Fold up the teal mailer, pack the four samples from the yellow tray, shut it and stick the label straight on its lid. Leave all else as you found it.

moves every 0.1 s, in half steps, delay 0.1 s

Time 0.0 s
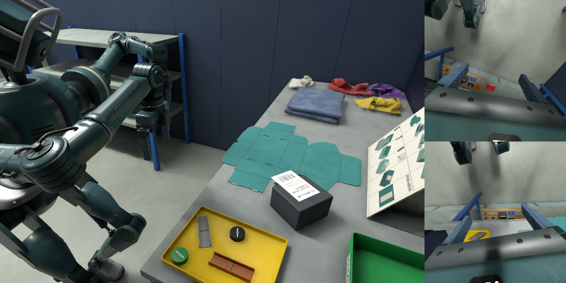C531 R459601411500600500528500596110e426569348 L449604495500600500529500596110e399549552

hold
R500496500 L500496500
R500488500e500488500 L500488500e500488500
R500474500e500474500 L500474500e500474500
R500462500e500462500 L500462500e500462500
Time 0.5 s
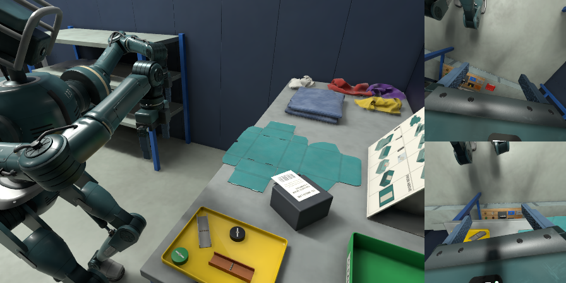C531 R459598411500600500528500596110e426566348 L449601495500600500529500596110e399546552

R500454500e500456500 L500454500e500458500
R500448500e500452502 L500448500e500454498
R500452500e500454502 L500452500e500456498
R500458500e500458500 L500458500e500458500
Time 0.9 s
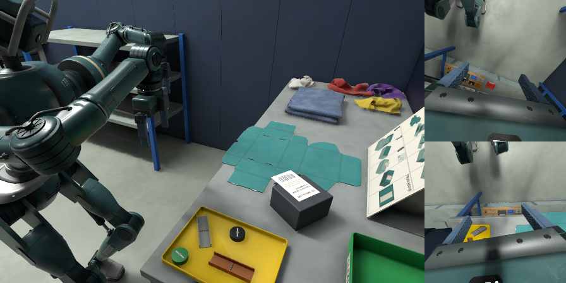C531 R459587411500600500528500596110e426557348 L449591495500600500529500596110e399537551

R500460500e500458500 L500460500e500458500
R500458500e500458500 L500458500e500458500
R500460500e500460500 L500460500e500460500
R500460500e500460500 L500460500e500460500
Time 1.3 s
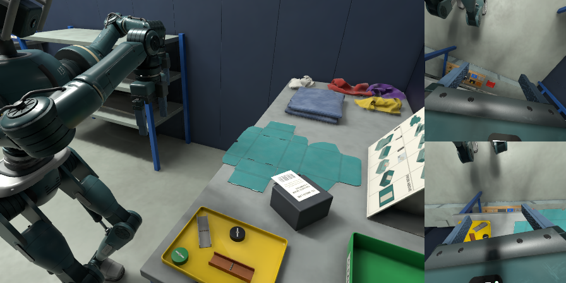C531 R459578411500600500528500596110e426548348 L449582495500600500529500596110e399528551

R500462500e500462500 L500464500e500460500
R500462500e500462500 L500462500e500460500
R500462500e500462500 L500462500e500462500
R500462500e500462500 L500460500e500462500
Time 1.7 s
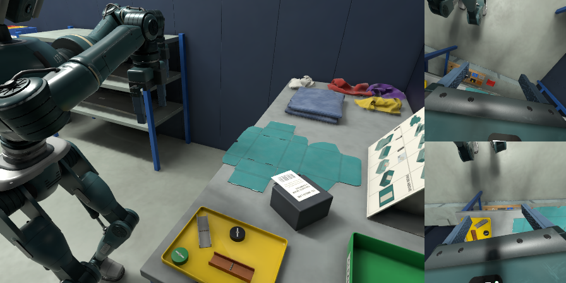C531 R459570411500600500528500596110e426540348 L449574495500600500529500596110e399520551

R500462500e500460500 L500462500e500462500
R500462500e500462500 L500462500e500462500
R500464500e500464500 L500464500e500464502
R500470500e500466498 L500470500e502464502
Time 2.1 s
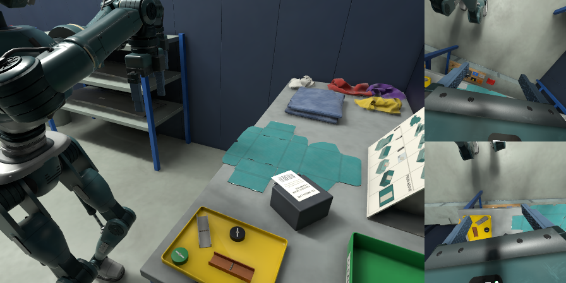C531 R459562411500600500528500596110e426532348 L450566495500600500529500596110e399512551

R500482500e500476498 L500482500e502472502
hold
hold
hold
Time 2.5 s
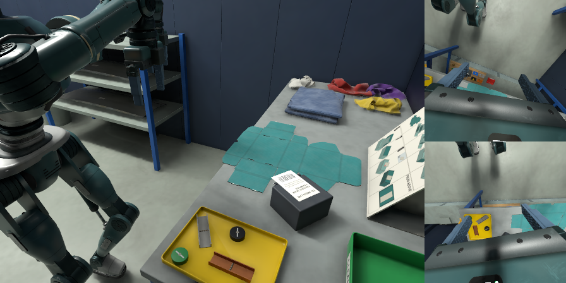C531 R459560411500600500528500596110e426529348 L449564495500600500529500596110e400508552

L500498500
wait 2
B501502500
B502505499
B503508498
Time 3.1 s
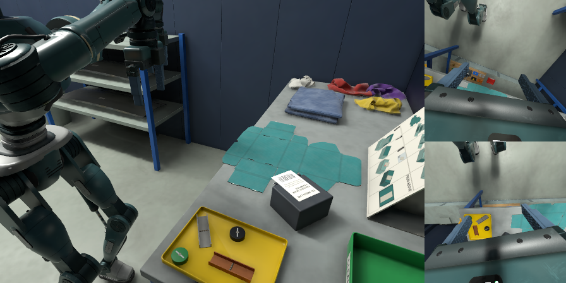C531 R459560411500600500528500596110e427529348 L450563495500600500529500596110e400508552

B503511497
B504514497
B505517496
B506520495
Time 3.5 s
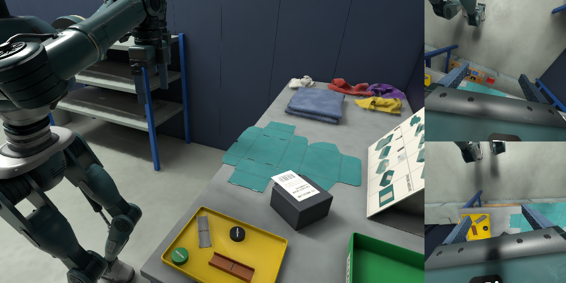C531 R462560415500600500529500596110e429529352 L453563499500600500530500595110e405508557

B507523494
B508525494
B509527494
B510529494
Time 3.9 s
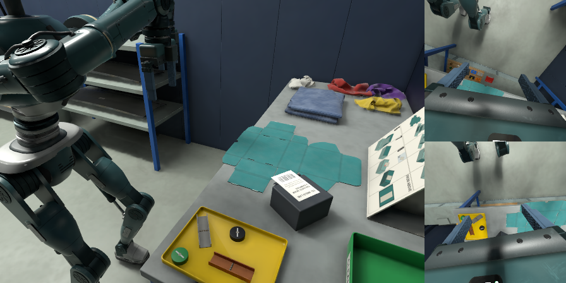C531 R468560422500600500530500595110e434529360 L460564506500600500532500595110e413508565

B510531493
B511533492
B511535492
B512536491
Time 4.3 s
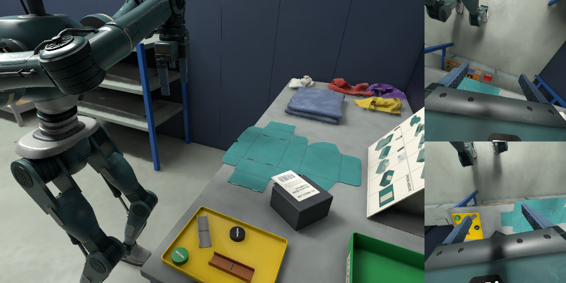C531 R476560431500600500533500595110e441529371 L470564515500600500534500594110e424508576

B512537491
B513538491
B513539491
B513540491
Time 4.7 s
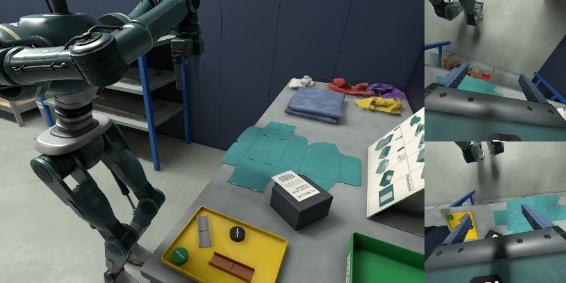C531 R486560441500600500535500594110e449529382 L482564526500600500536500593110e438508588

B513541491
B513541490
B513540490
B513540491
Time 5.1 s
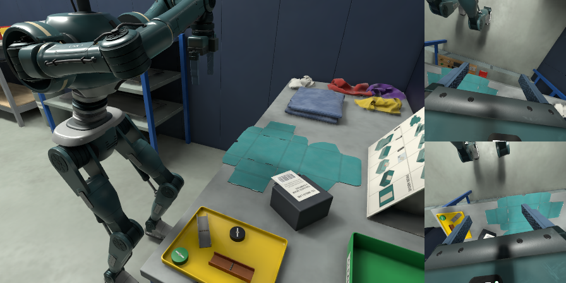C531 R496560453500600500538500593110e458529395 L495564538500600500539500592110e453508600

B513540491
B513539491
B512538491
B512536491
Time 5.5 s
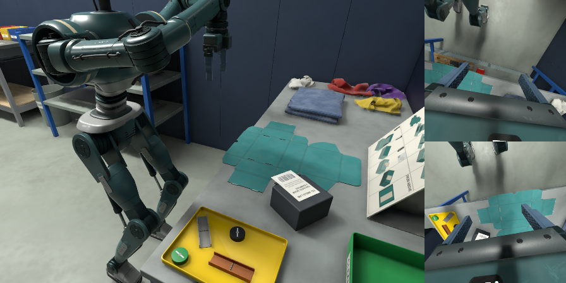C531 R507560464500600500540500592110e467529406 L508564548500600500541500591110e468508612

B511535491
B511533492
B510532493
B510530493
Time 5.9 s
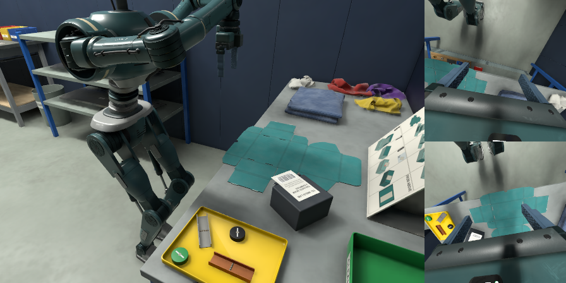C531 R517560473500600500542500591110e475529416 L520564557500600500544500590110e481508622

B509528493
B508526494
B507523495
B507520495
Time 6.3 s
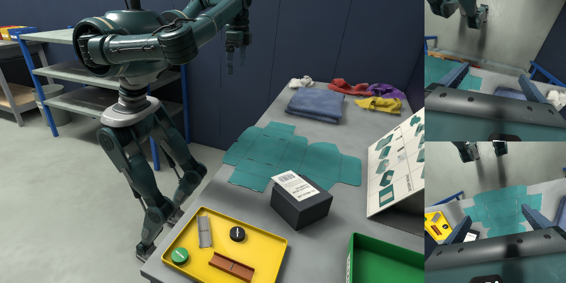C531 R524560480500600500544500590110e482529424 L529564564500600500545500589110e491508629

B506517496
B505515497
B504513497
B503510498
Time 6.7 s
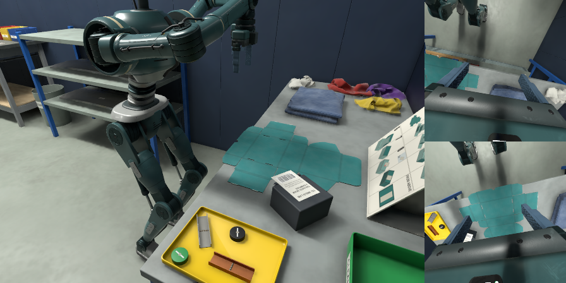C531 R529560484500600500545500589110e486529428 L535564568500600500546500589110e497508633

B502506499
hold
hold
hold
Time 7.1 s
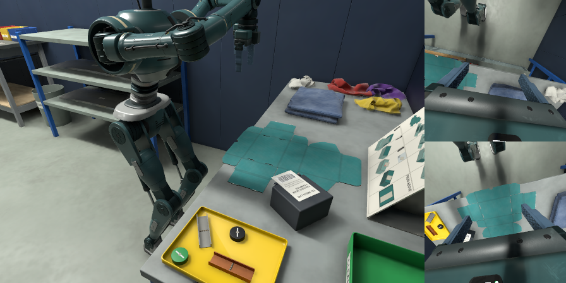C531 R531560485500600500545500589110e487529429 L537564570500600500547500588110e498508634

hold
hold
L502500500
L506502499498498500500
L516506497492496499500
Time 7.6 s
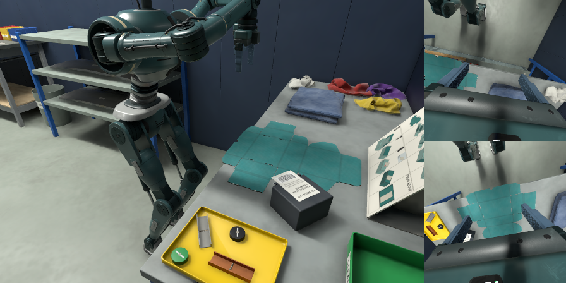C531 R531560485500600500545500589110e487529429 L537564570500600500547500588110e499508634

L528510495487492498500e508532511
L538514495484490499500e514546512
L548520493482486499500e520554511
L555526488480484500500e524560508
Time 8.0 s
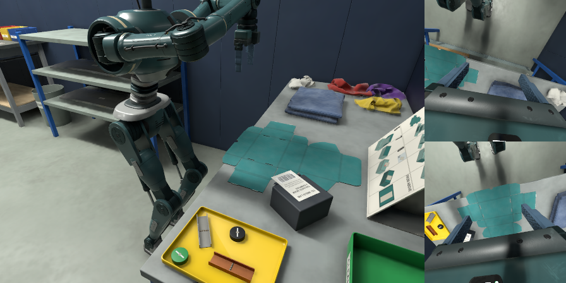C531 R531560485500600500545500589110e487529429 L544566569501599490541509591110e501517637

L562534483478484500500e531568502
L571544477476484500500e536578497
L576552470476484500500e543578490
L576562458478486502500e551582476
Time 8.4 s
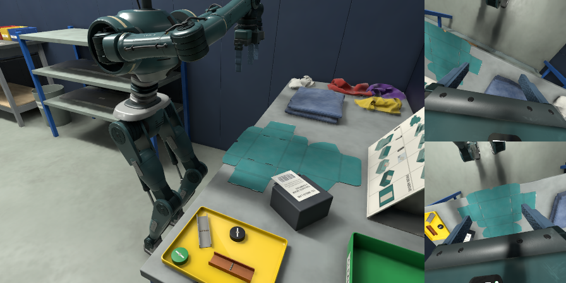C531 R531560485500600500545500589110e487529429 L558574565503596473530525592110e509533636

L573568446482488503500e559580465
L571576432486492503500e564576450
L569576420492494499500e568566437
L562578407496498499500e568556427
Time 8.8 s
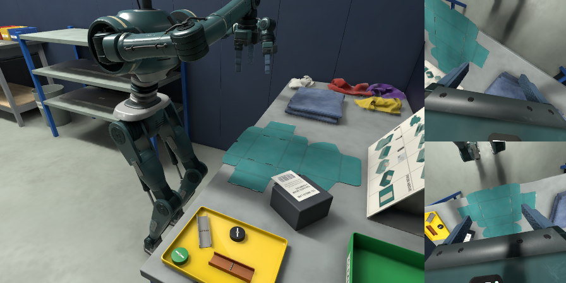C531 R531560485500600500545500589110e487529429 L573589552503592461522537590110e522549626

L557574398499502496500e566542419
L550568393505504493500e565532409
L545560392508506490500e560522404
L539550391512510486500e555508400
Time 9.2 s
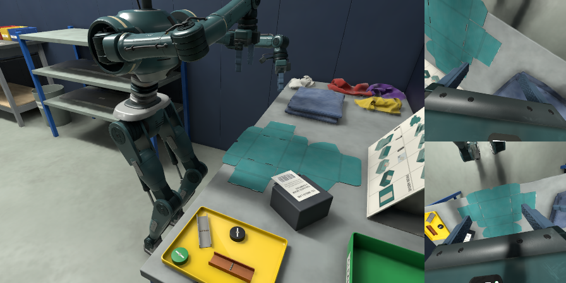C531 R531560485500600500545500589110e487529429 L585604531504593462524536590110e537557607

L536536398515510481500e547498402
L536524406516510479500e539490403
L533514417516512477500e530484411
L533506425516512475500e524478418
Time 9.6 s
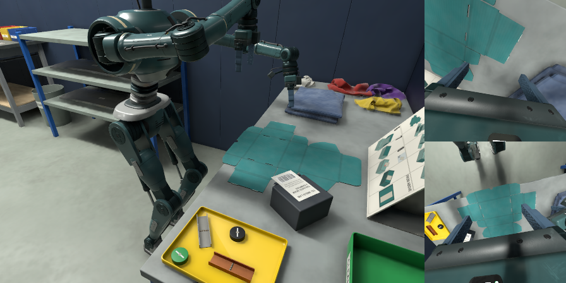C531 R531560485500600500545500589110e487529429 L593611510513595472535522591110e545555586

L531498435514510475500e517478428
L527492446512508477500e513478437
L523488457511508480500e507478452
L519488468507506484500e505480462
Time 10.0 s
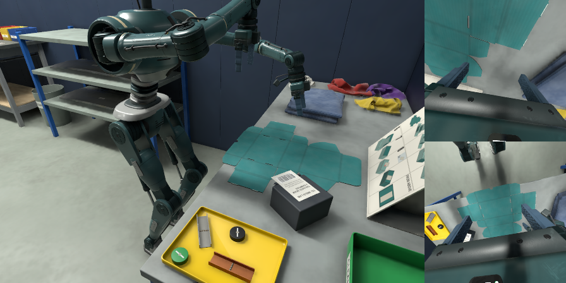C531 R531560485500600500545500589110e487529429 L599611497527594480545506589110e548550572

L512490477504504489500
L506496489503502493500
hold
hold
